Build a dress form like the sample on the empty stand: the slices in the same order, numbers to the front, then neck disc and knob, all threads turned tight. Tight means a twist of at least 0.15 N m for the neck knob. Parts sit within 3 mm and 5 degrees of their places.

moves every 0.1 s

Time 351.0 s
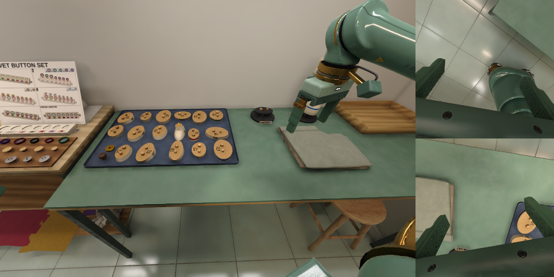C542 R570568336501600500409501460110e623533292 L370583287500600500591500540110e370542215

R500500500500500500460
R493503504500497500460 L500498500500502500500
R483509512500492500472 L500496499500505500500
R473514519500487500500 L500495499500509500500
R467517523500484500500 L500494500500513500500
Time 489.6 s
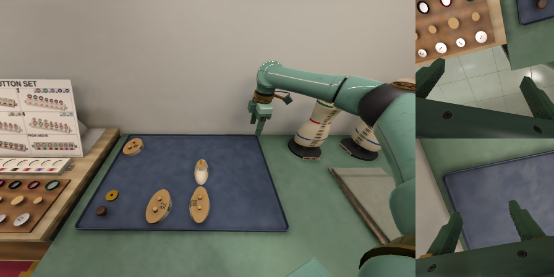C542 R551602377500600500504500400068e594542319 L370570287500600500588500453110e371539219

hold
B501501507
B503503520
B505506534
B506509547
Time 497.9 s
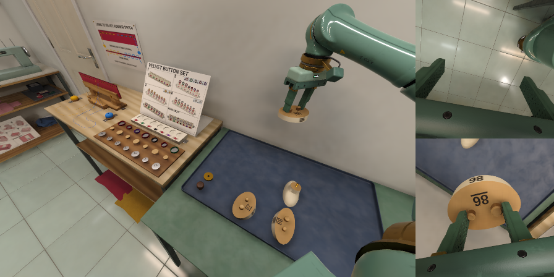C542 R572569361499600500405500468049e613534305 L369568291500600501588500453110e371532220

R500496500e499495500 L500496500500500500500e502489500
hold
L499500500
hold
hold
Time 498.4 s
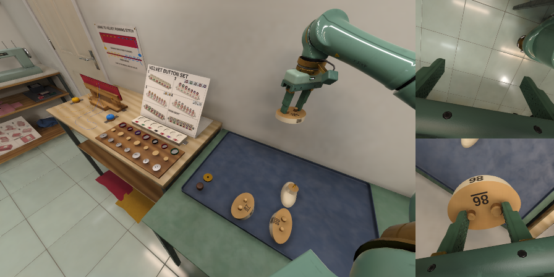C542 R571572362499600500405500468049e612536306 L368570292500600500588500453110e371533221

B500500498
B499498491
B498495478
B497491464
B496488452
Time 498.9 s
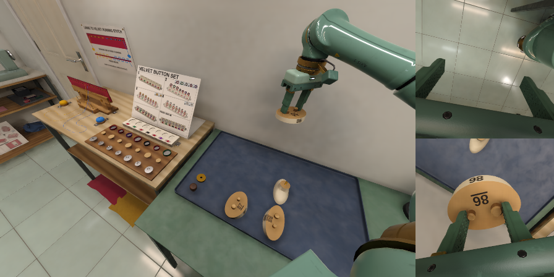C542 R571571362500600501405500468049e613536306 L368570292501600501588500453110e372533222

B494487442
B493485434
B493483428
B493482425
B492482424
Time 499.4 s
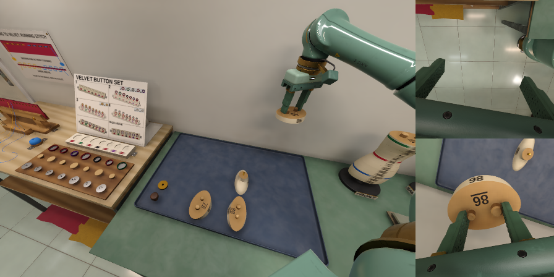C542 R571571362499600501405500468049e616536303 L368570292500600500588500453110e373533226

B492483426
B493484430
L500499499500500500500 B494485436
L500500500 B495487445
B496490457
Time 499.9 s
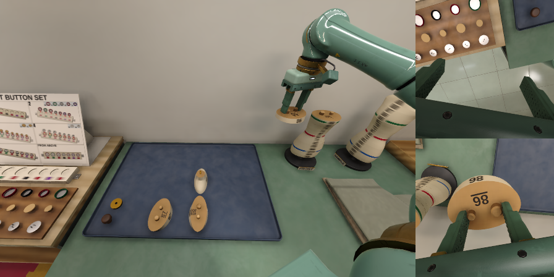C542 R571572362499600501405499468049e612536306 L368570292500600500588500453110e371533222

B497493469
R498498498500500499500 L498500498 B498496482
hold
hold
hold
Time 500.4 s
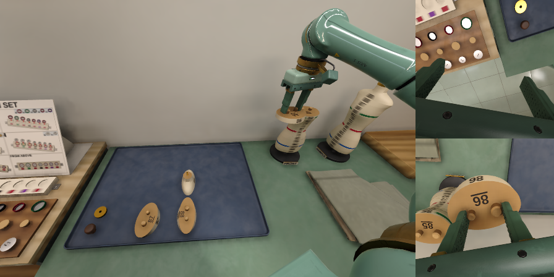C542 R571571362500600501405500468049e612536306 L368570292500600500588500453110e371533222

hold
hold
R512499508500503500500
R524499518500507500500
R534500525500509500500
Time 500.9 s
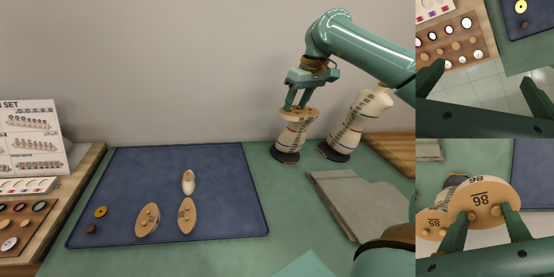C542 R576571366500600500404500473049e612536307 L368570292500600500588500453110e371533222

R538500529500510500500
R540499530501511500500
R539499529501511499500
R533499525501509499500
R525499518501508499500
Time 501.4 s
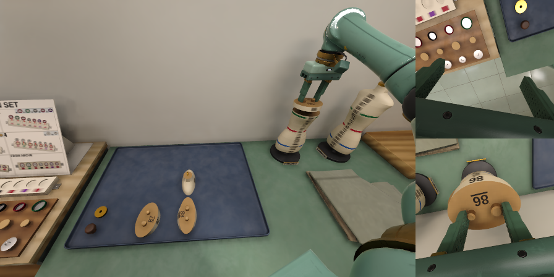C542 R594571380499600499401499490049e605535312 L368570292500600500588500453110e371533222

R514499510501505499500
hold
hold
hold
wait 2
R501500499
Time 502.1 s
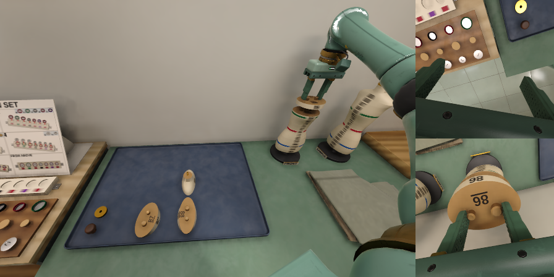C542 R599571383500600500400500495049e603535314 L368570292500600500588500453110e371533222

hold
hold
R501499499
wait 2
R499506499500501500504
R498512499
